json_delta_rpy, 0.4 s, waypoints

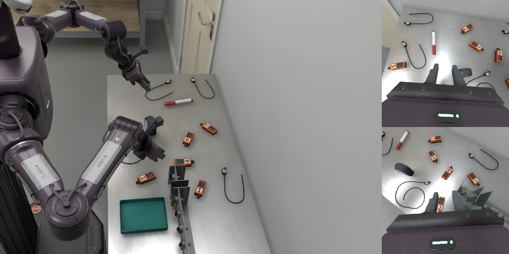R 480 -127 171, 46 35 -82, 60 -80 0, 34. L 483 233 172, 57 1 -82, 1 -100 0, 34. Base. Camera 335 -973 1182, 20 67 -71, 98 -18 10

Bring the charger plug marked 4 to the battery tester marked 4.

{"right": {"position": {"x": -0.6, "y": -0.5, "z": 0.2}, "rotation": {"roll": 0.1, "pitch": 0.0, "yaw": 0.0}}, "left": {"position": {"x": -0.7, "y": -0.4, "z": 0.3}}, "base": {"forward": 17.8, "left": 64.0, "turn_left": -1.6}}
